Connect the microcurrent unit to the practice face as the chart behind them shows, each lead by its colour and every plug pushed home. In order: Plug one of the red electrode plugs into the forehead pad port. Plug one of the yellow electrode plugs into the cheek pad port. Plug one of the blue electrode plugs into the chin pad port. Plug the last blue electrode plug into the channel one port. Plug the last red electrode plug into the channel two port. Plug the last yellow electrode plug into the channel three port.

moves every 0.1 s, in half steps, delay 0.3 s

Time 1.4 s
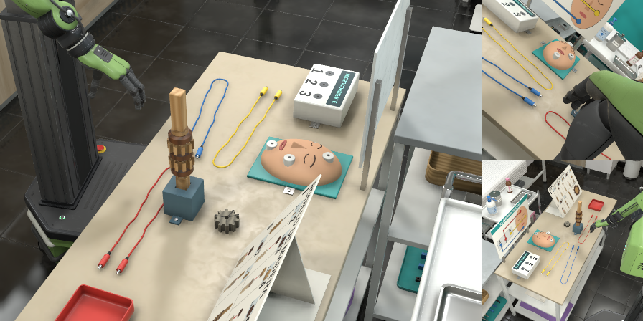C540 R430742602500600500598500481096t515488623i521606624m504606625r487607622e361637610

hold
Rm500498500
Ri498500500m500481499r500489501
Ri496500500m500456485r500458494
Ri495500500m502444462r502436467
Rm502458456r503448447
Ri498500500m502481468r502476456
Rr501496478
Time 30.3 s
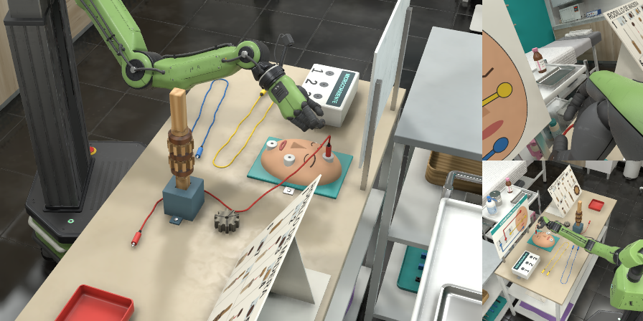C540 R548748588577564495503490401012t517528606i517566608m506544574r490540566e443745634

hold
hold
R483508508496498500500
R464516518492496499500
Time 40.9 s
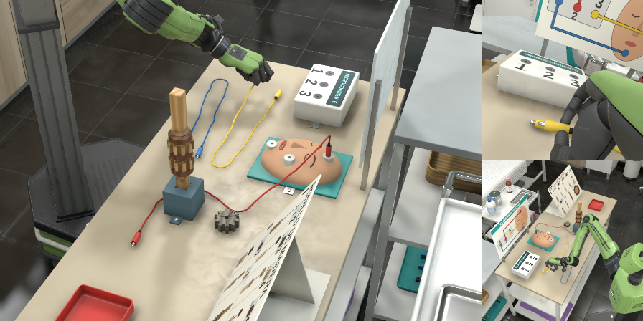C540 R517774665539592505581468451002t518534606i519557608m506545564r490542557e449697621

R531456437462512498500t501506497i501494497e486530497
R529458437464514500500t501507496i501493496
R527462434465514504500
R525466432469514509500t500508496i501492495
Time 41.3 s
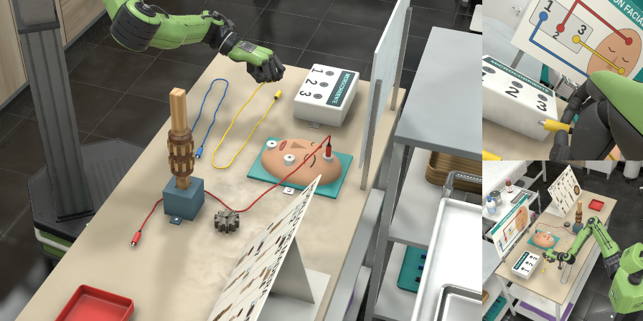C540 R524765650542588476576452457002t519534606i519557608m506545563r490543556e442707618

R521472430470514513500
R520476426470514517500t501509496i502491496
R518478419472514519500t501509496
R517482413471514523500
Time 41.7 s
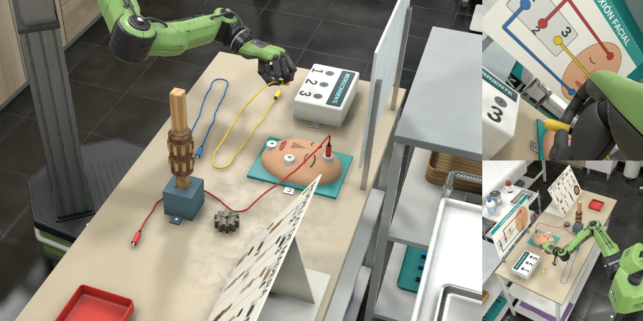C540 R529758635532581452575447461001t519534606i519556607m506545563r490543556e440715619

R514484409473514525500
R510486405475514528500
R504486402477514532500
R498488405480514534500
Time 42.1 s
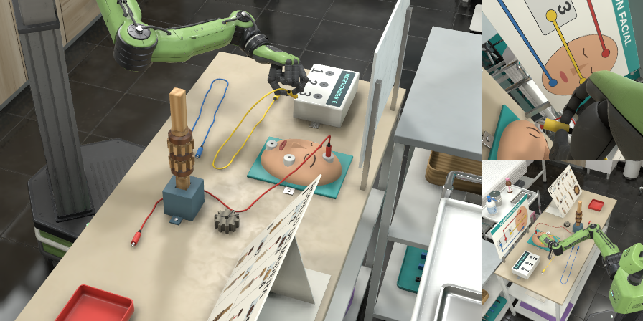C540 R532754616513573433580452463001t519534606i520556608m506545563r490543556e441720621

R493492411485514533500
R490496423491512533500
R489500434494510534500
R491502453497506530500
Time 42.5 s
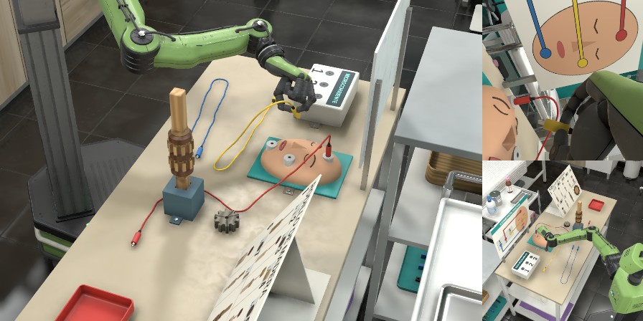C540 R532751595488563423586467460001t519534606i520556608m506545563r490543556e444724623

R491504469500504522500
R494504481501502514500
R495504487501500510500t500507497i500493496r500501500
Rt500504499i499496498
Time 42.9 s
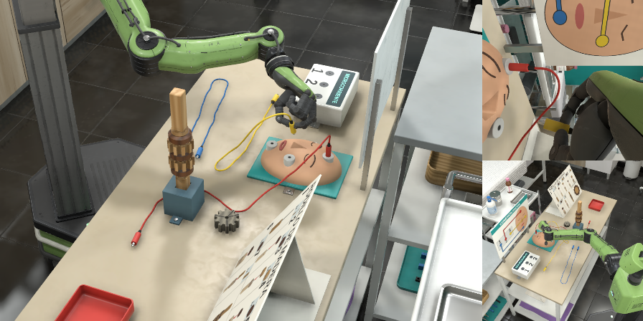C540 R530752584471557423588486456001t519534606i520556608m506545563r490543556e448727626

hold
hold
Rr500499501
R500498500500500500500
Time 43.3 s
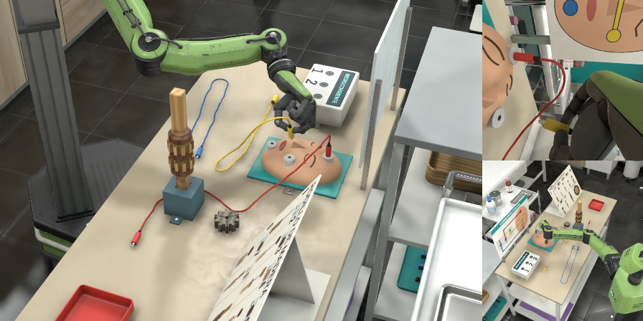C540 R529752582468556424589490455002t519534607i518556608m506545563r490544556e449728627

R500508500502498502500
R500526500503496506500
R500540498503494508500
R500544498505494509500
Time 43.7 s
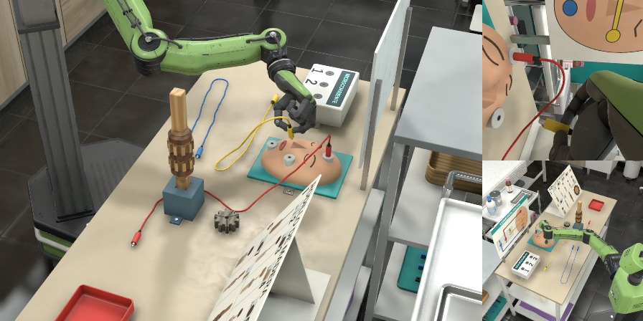C540 R529752582468556424589490455002t519534607i518556608m506545563r490543557e449728627

R500540500505494509500
R500530502
R500518502502498502500
R500508500
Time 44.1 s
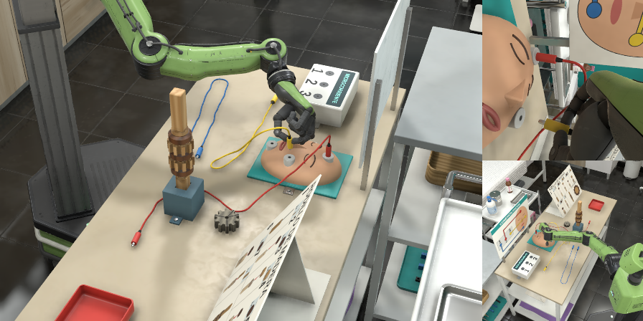C540 R529761582467556424591498459002t519534607i518556608m506545563r490543557e449732629

hold
hold
hold
hold
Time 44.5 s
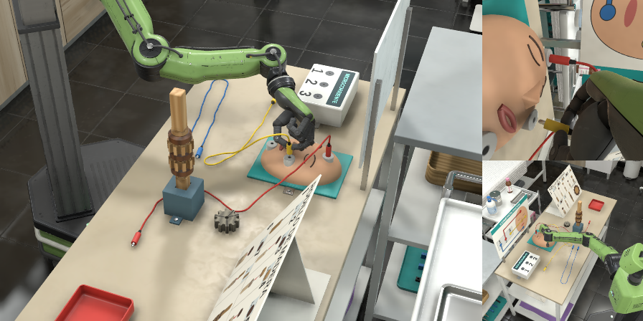C540 R529764582467556424592499460002t519534607i518556608m506545563r490543557e449733629

hold
R500498502
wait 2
R500498500
hold
R498498498498498502500
R497496494490488501500
R497494490484478500500
R498496496482472502500
R502500504483470504500
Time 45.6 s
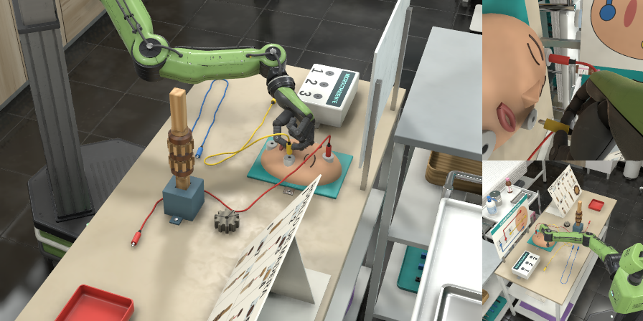C540 R529763581470554421593498463002t519534607i518556608m506545563r490543557e447732628

R505508515487470507500
R504512521491470509500
R503512514495478506500
R501510506500490502500
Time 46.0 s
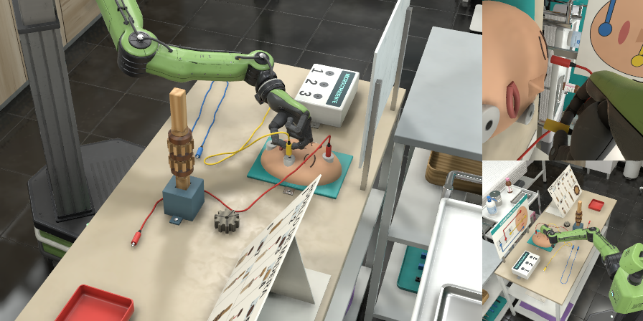C540 R530763581487542410599497484002t519534607i518556608m506545563r490543557e441723621

R500508502502494500500t500505497i501496498
R500506500
R500504500500496500500
hold
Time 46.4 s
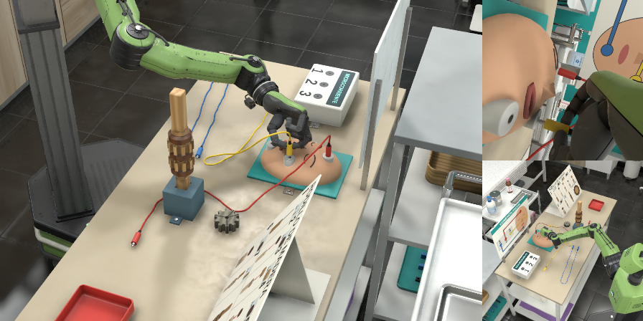C540 R530765583495540409600500495002t519534607i518556608m506545563r490543557e439719620

hold
hold
R498502498502504500500t500508497i501492496m500500501
R498502498504510500500t501513494i502488493
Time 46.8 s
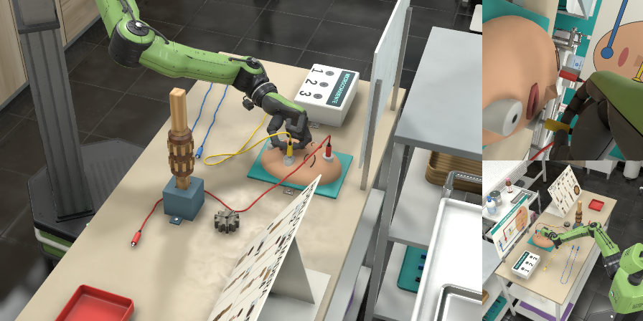C540 R530765583498540408600499497002t519534606i519557608m506545563r490543557e439717619

R500502498504510500500t502517491i504484490
R500502500504508500500t502518489i504482488
R498502500504508500500t503520488i504481487m500500499r500500499
R498502500504508500500
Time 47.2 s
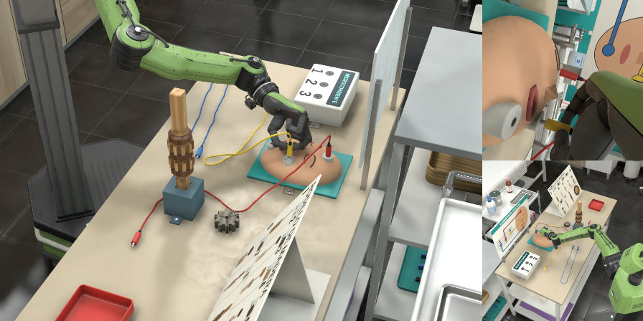C540 R530766583493542409600499492001t518535606i519557608m506545564r490543557e440722621

R500504500504506500500
R498504500504506500500r500501500
R498506500504510500500
R498506500506510501500
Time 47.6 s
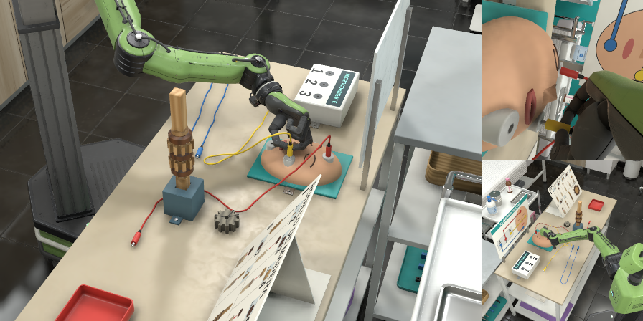C540 R530766583489544411599499487000t518535606i518556608m506545563r490543556e441726622

R498506500504506500500
hold
hold
hold
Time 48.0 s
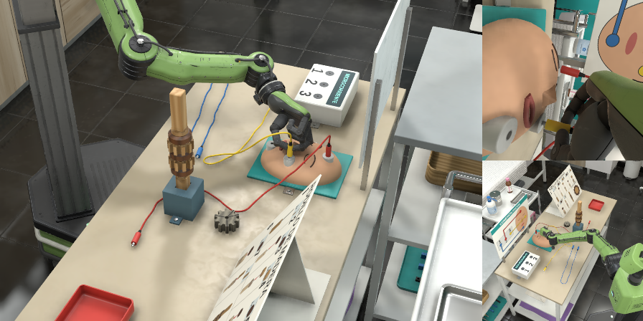C540 R530766583483547413598500481000t518535606i518557608m506545563r490544556e442729624

R498508500
R498510500
R496512500502498500500
R496516500502496500500
R496518500
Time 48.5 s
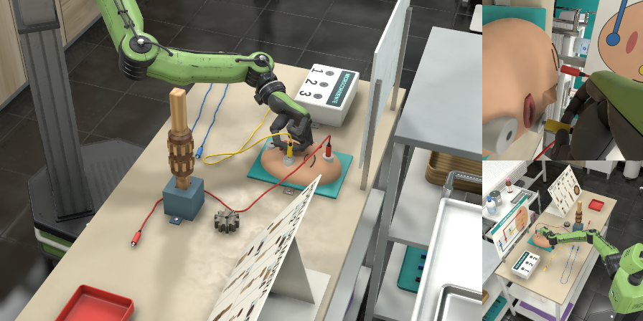C540 R530766583484547413598500481000t518535606i518557608m506545563r490544556e442729624

R496520500502496502500
R494522499502496502500
R494518499500496502500
R494518499502496502500
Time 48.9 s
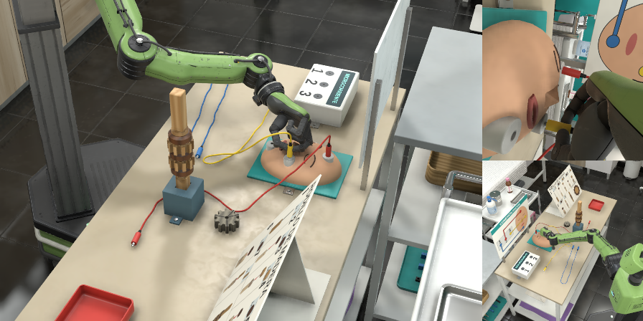C540 R530768584486547413599499484000t517536606i518557608m506545563r490544556e441728624

R494520499
R494520499502498502500
hold
Rt504518488i505480485
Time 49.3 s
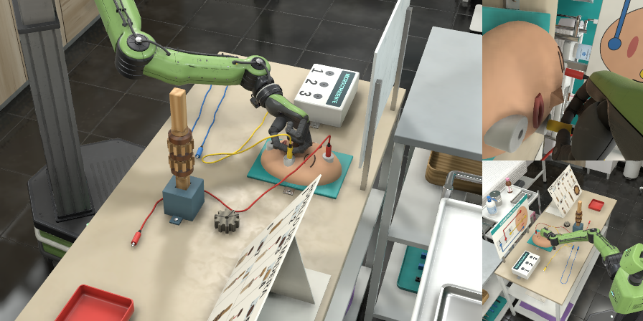C540 R530768584488547412599499486000t517536606i518557609m506545563r490544556e441727623

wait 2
R496512498502502502500
R498506496502504502500
R500502496500504502500
R498498498500504502500
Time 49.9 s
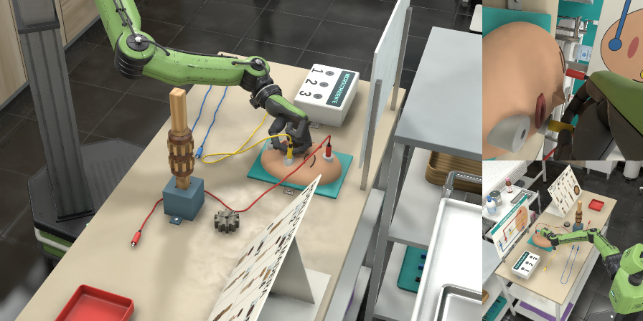C540 R530769584489547412599499486000t515536605i518558609m506545563r490544556e440728623

R498496498500504502500
R498496498
R498496500500502500500t503518490i504482488
Rt502513493i503486492m500501499r500500499
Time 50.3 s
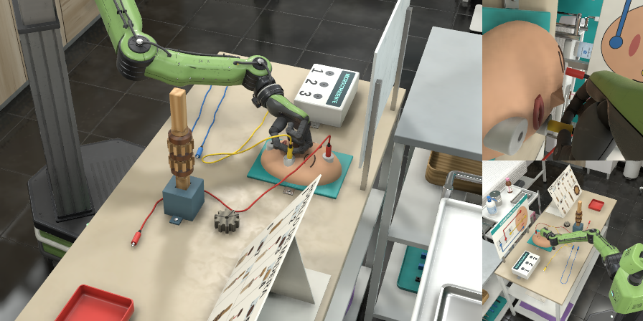C540 R530768583485547413599499483000t516536605i518557608m506545563r490544556e441729624

R500496500t501509495i502490494m500501498
Ri502490495m500501499
Rt501507497i501493496
Rt500503499i500497499m500500501
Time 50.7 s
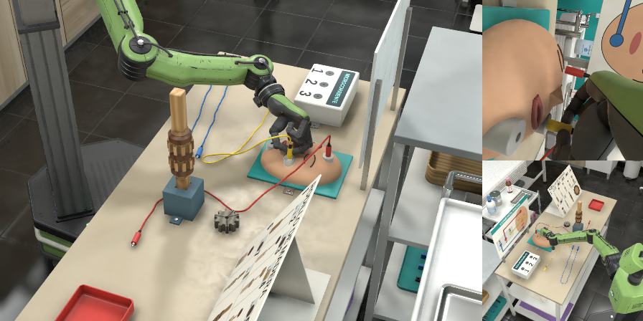C540 R530768583484547413598499482001t517536606i518557608m506545562r490544556e441729624

Rt500499500i500501500
Rt500498500i500502500
Rt500497501i500503500
Rt500496501i500504500
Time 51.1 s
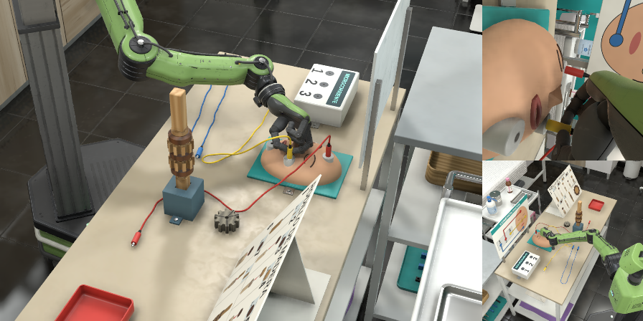C540 R530768583484547413598499482002t517535606i518557609m506546562r490543555e441729624

Rt500493501i499508499m500499505r500498505
Rt500496500i499506499m500498507r500499506
Rt500498499m500499506r500500506
Rm500500506r500499505
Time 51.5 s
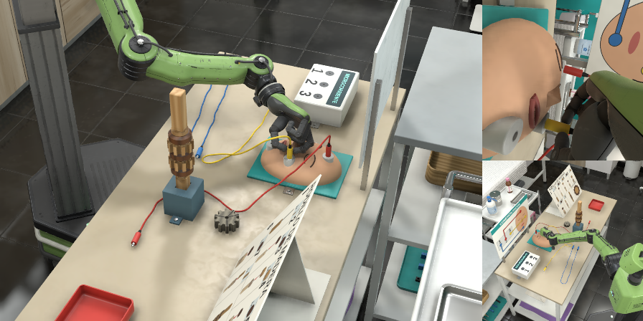C540 R530768583484547413598499482007t517531607i518560609m506546562r490543555e442729624

Rm500500505r500499504
R500492504r500498504
R501484508498500500500
R503468512496502500500m500500501
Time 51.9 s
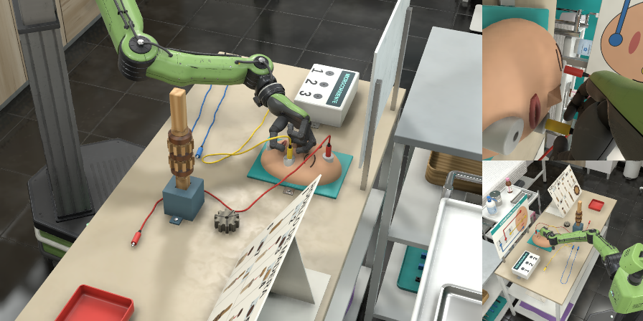C540 R530768583484547413598499482013t517527606i517566608m506544571r490542563e442729624

R503454512494504499500
R503438510492506499500
R501428508490508501500
R500434504492508501500
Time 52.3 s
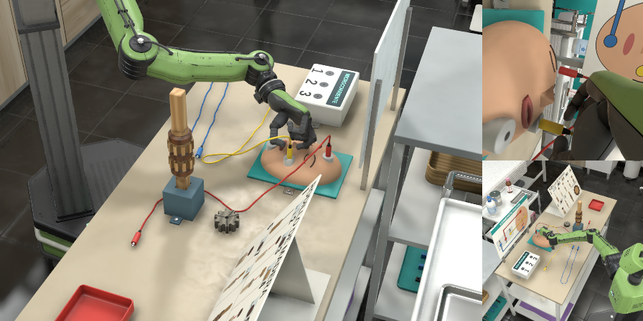C540 R530763585483545412598499481013t517527606i517567608m506544574r490540566e442727623

R500452502496506502500
R500476500498504500500
R498492500
hold
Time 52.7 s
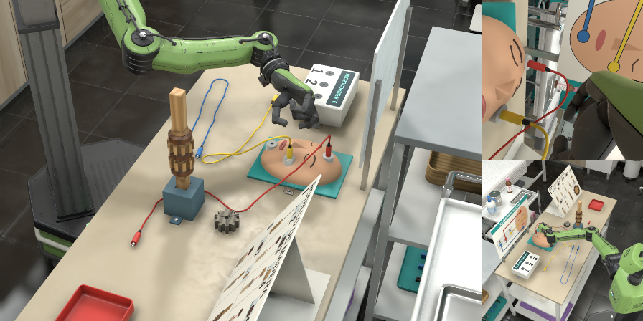C540 R530749586479540411597498476013t517527606i517567608m506544574r490540566e445723623

hold
hold
hold
R500496500
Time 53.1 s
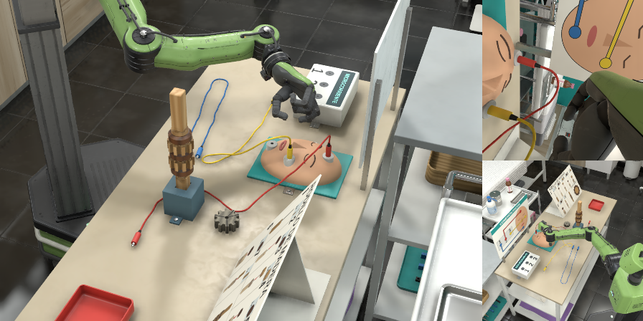C540 R530747586478540411597497475013t517527606i517567608m506544574r490540566e445723623

R500484500e500484500
R500468500e500466500
R498454502e500456500
R498446502e502454500
R500444500e502454500
R500450500e502454500
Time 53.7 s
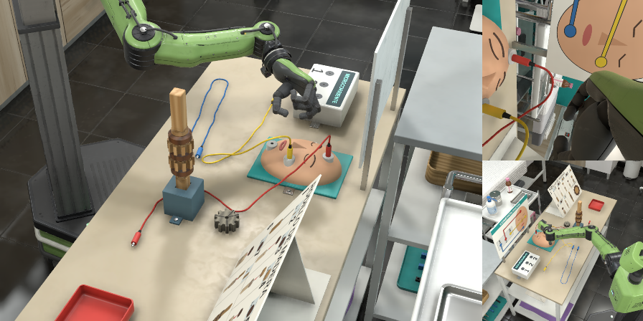C540 R530742586478540411597497475013t517527606i517567608m506544574r490540566e445717623

R498454500e500456500
R498456500e500456500
R498460500e498456500
R498474500e498466500
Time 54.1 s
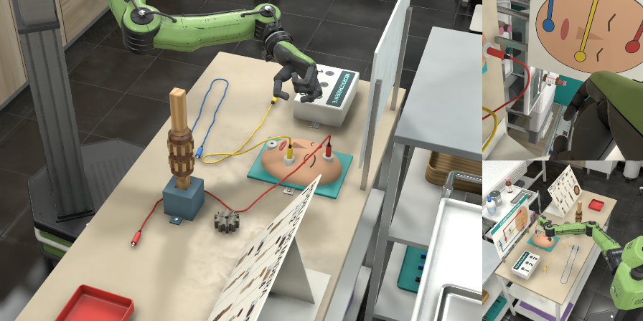C540 R531731586477539411597497474013t517527606i517567608m506544574r490540566e445707623

hold
hold
hold
hold
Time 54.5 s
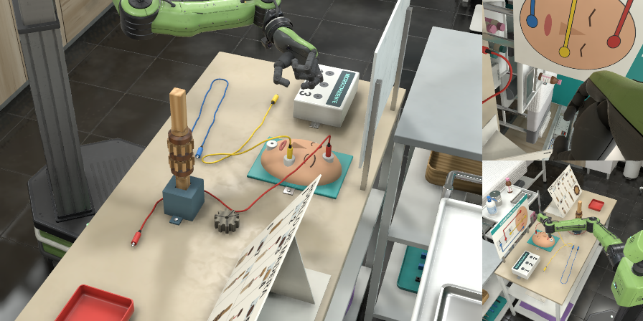C540 R530724586478540411597497475013t517527606i517567608m506544574r490540566e445700623

R500498502
B499500497
B493500486
B485500468
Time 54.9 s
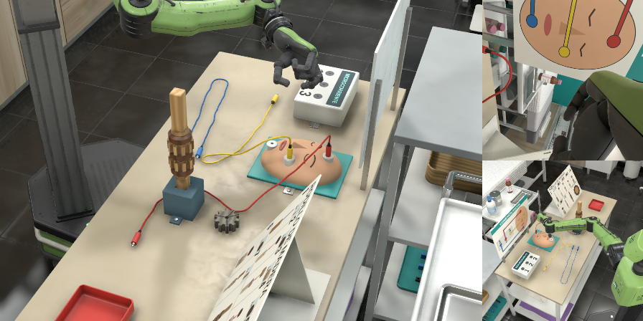C540 R530724586478540411597497475013t517527606i517567608m506544574r490540566e445700623

R492498495500500500500 B480501454
B479501452
B482501462
B491500481
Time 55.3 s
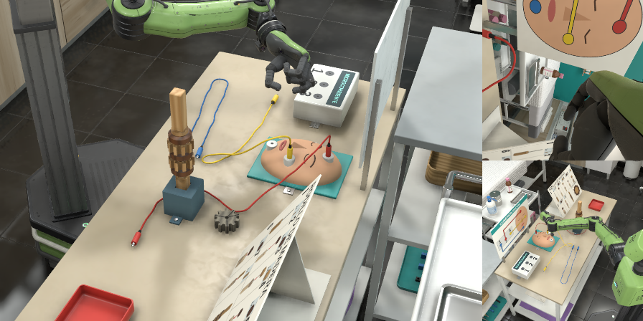C540 R518725576472539412595498469013t517527606i517567608m506544574r490540566e431700617

R507500507
R510500505
hold
R496498500
